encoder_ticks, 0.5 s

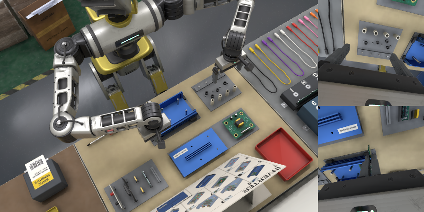R joints 86 28 -83 99 -93 95 -112, 435 -79 100, 0 0 -100, 5 -100 0, 4. L joints 96 76 -90 124 -86 94 -132, 345 305 121, 0 0 -100, 0 -100 0, 110. Torso joints 347. Base. Camera 835 -209 1155, -43 17 -89, 48 87 -7
3027,2366,1099,3177,990,3130,776,4,3138,2916,1023,3464,1073,3115,550,110,347,0,0,2048

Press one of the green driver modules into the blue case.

3016,2294,1072,3316,986,3116,987,0,3139,2915,1024,3464,1074,3117,551,110,346,0,0,2048
